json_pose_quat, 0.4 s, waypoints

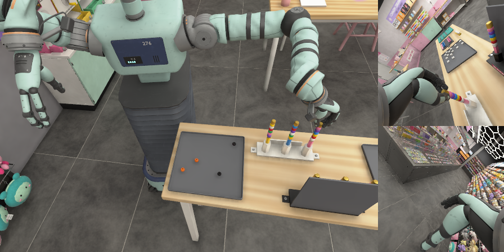R 527 -84 1251, 0 0 -100, 100 0 0, 81, tips 13 -10 103, 18 89 104, 3 90 105. L 398 589 989, 0 0 -100, 13 -99 0, 6, tips 13 -31 105, 20 -48 105, 5 -51 105. Base. Camera 866 248 1592, -62 -9 -78, -3 100 -9
{"right": {"position": [0.527, -0.084, 1.251], "rotation": [0.001, -0.707, -0.707, -0.001], "gripper": 0.081, "thumb": [0.013, -0.010, 0.103], "index": [0.018, 0.089, 0.104], "middle": [0.003, 0.090, 0.105]}, "left": {"position": [0.398, 0.589, 0.989], "rotation": [0.000, 0.998, 0.066, -0.001], "gripper": 0.006, "thumb": [0.013, -0.031, 0.105], "index": [0.020, -0.048, 0.105], "middle": [0.005, -0.051, 0.105]}, "base": [0.000, 0.000, 0.000]}

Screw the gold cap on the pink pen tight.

{"left": {"position": [0.395, 0.590, 0.989], "rotation": [0.001, 0.953, -0.304, -0.001], "gripper": 0.000, "thumb": [0.014, -0.043, 0.100], "index": [0.019, -0.042, 0.103], "middle": [0.005, -0.045, 0.103]}}
